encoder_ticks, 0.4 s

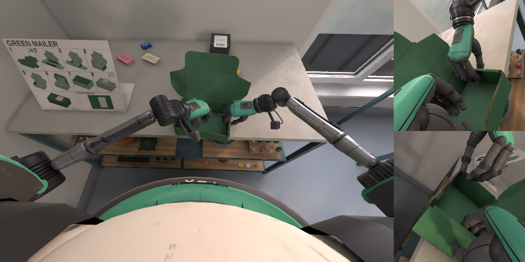R joints 28 43 -45 86 96 -59 -75, 424 -132 823, 1 19 -98, 8 98 19, 3, tips 18 44 121, 23 62 125, 5 62 124, -12 63 120, -27 62 109. L joints 24 37 -55 120 26 -56 16, 381 -4 893, 10 -7 -99, -67 73 -12, 15, tips 15 -31 125, 21 -62 126, 4 -62 125, -12 -62 121, -27 -64 109. Torso joints 347. Base. Head 2 60. Camera 81 3 1386, 47 2 -88, 4 -100 0
2362,2536,1532,3021,3138,1379,1196,3,18,44,121,23,62,125,5,62,124,-12,63,120,-27,62,109,2321,2466,1420,3408,2347,1406,2232,15,15,-31,125,21,-62,126,4,-62,125,-12,-62,121,-27,-64,109,347,0,0,2048,2072,2731

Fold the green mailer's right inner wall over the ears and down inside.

2362,2536,1532,3020,3139,1379,1194,0,20,74,103,20,41,116,5,52,120,-12,62,120,-27,60,109,2102,2291,1379,3437,1764,1328,2555,15,15,-31,125,21,-62,126,4,-62,125,-12,-62,121,-27,-64,109,347,0,0,2048,2072,2730
